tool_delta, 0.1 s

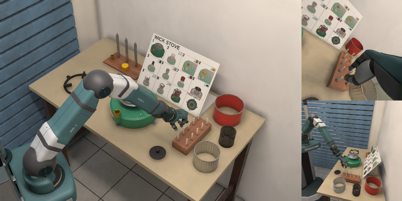R 127 1288 1142, 5 100 3, 83 -6 56, 7, tips 15 31 124, 16 63 125, 6 44 75. Base. Camera 1427, 0 70 71, 100 0 0

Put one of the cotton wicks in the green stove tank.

R500499511500500500501t500500500i500500500m500500500
